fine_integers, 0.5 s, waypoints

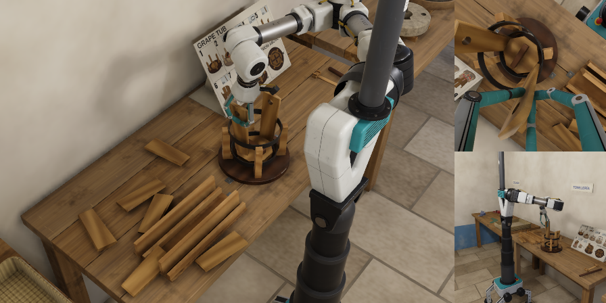R 431 -158 248, 20 -14 -97, -9 98 -16, 6, tips 0 -15 199, 5 5 197, -5 5 197. Base. Camera -389 896 1459, 45 -54 -71, -77 -64 0
43093,-15760,24819,-1578,29347,-2279,630,0,-1502,19914,450,483,19713,-493,500,19707,0,0,0

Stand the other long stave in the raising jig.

43009,-15863,22976,-1589,29308,-2275,877,0,736,19068,-351,-916,19212,413,-1397,19008,2,-6,0
